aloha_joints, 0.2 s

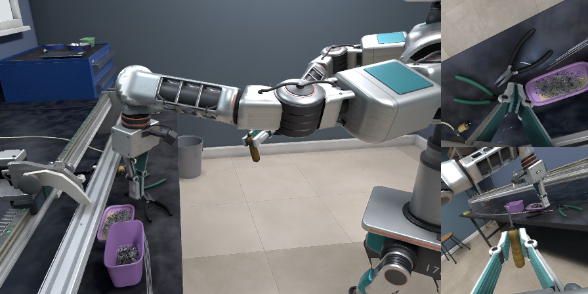R joints 101 -13 -105 75 -42 -8 -36, 523 401 108, 11 98 -18, 98 -14 -17, 20. L joints 98 52 -64 40 -142 109 132, 708 671 35, 13 1 -99, -2 100 0, 2. Torso joints 159. Camera 149 1218 468, 46 -80 -39, -87 -50 -2
[1.714, 0.904, -1.122, 0.696, -2.474, 1.910, 2.297, 0.02, 1.760, -0.222, -1.833, 1.308, -0.728, -0.137, -0.629, 0.14, 0.159]

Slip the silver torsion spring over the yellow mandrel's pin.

[1.717, 0.919, -1.126, 0.728, -2.475, 1.927, 2.305, 0.01, 1.757, -0.221, -1.831, 1.308, -0.730, -0.137, -0.630, 0.00, 0.159]
